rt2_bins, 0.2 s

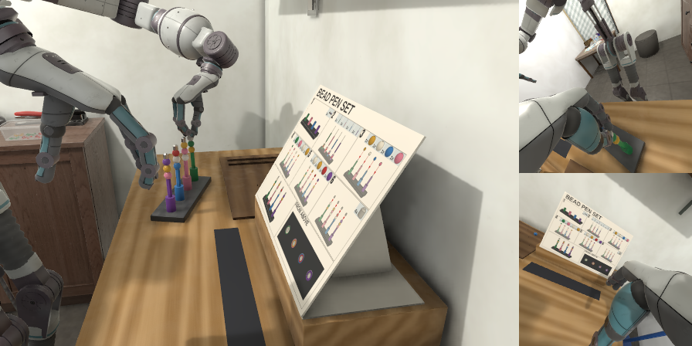R 489 -348 289, 0 0 -100, 100 0 0, 119, tips 21 -14 152, 30 130 154, 6 130 155. L 503 281 176, 1 -1 -100, 66 75 0, 0, tips 23 -49 153, 34 -72 154, 9 -67 153. Base. Camera 720 -845 482, -1 93 -37, 100 1 -1

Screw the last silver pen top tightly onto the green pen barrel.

0 128 128 128 128 128 128 0 128 128 128 128 128 128 128 128 128 129 127 127 127 129 52 255 128 128 128 128 128 128 128 128 128 128 128 128
